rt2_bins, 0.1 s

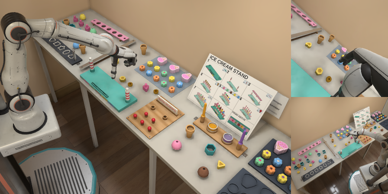R 630 108 159, 1 0 -100, 91 42 1, 136, tips 21 -16 175, 34 148 177, 9 149 178, -14 57 94, -30 55 85. Base. Camera 192 -1116 1204, 31 64 -70, 90 -43 0

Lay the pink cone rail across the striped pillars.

0 128 128 128 128 128 128 0 128 128 128 128 128 128 128 128 128 128 128 128 128 128 128 126 152 128
